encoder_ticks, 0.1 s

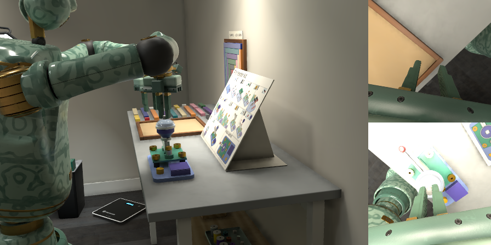R joints 114 8 -90 94 136 -110 63, 459 33 163, 1 1 -100, 86 -52 0, 11. L joints 138 72 -123 118 131 -103 13, 443 354 130, 1 0 -100, -89 -46 -1, 34. Torso joints 224. Base. Camera 324 -1183 414, 15 96 -22, 98 -17 -5
3349,2135,1026,3116,3596,797,2763,11,3614,2863,652,3396,3535,882,2194,34,224,0,0,2048

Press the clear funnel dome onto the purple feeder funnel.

3339,2143,1031,3128,3576,809,2761,0,3613,2863,652,3395,3535,882,2193,34,224,0,0,2048
